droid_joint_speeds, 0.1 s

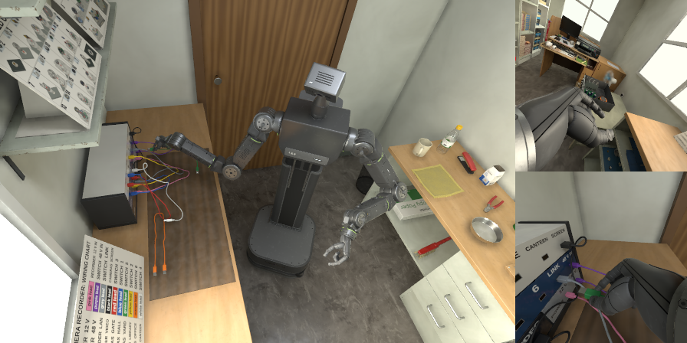R joints 17 17 82 97 -34 -66 80, 141 -760 151, 33 -60 -73, -90 -44 -4, 3, tips 15 28 104, 15 49 106, 5 38 53, -9 36 47, -18 35 43. L joints -1 47 -21 128 3 -43 125, 501 181 202, 56 -74 -37, -76 -64 11, 13, tips 13 -21 104, 13 -57 105, 5 -36 63, -8 -34 55, -18 -33 50. Torso joints 809. Base. Camera 1070 -36 1282, -64 -12 -76, -27 96 8

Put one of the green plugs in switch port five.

[0.05, 0.06, -0.04, -0.13, -0.08, 0.03, 0.06, 1.00, 0.000, 0.000, 0.000, 0.000, 0.000, 0.000, 0.000, 0.000, 0.000, 0.000, 0.000, 0.000, 0.000, 0.000, 0.000, 0.00, 0.00, 0.00, 0.00, 0.00, 0.00, 0.00, 0.83, 0.000, 0.000, 0.000, 0.000, 0.000, 0.000, 0.000, 0.000, 0.000, 0.000, 0.000, 0.000, 0.000, 0.000, 0.000, 0.000, 0.000, 0.000, 0.00]
